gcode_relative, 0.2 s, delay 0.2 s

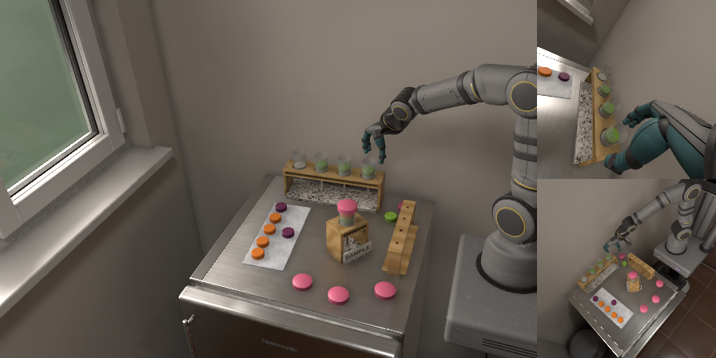R 422 -223 196, 1 0 -100, 73 -69 0, 54, tips 13 8 105, 18 72 105, 4 78 105. Base. Camera 177 933 906, 37 -75 -55, -92 -39 -8

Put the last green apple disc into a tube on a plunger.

G91 G1 X-9.7 Y3.3 Z-42.3 A0.1 B0.1 C-8.0 S47.4
M100 (middle) -1.0 -1.4 0.1
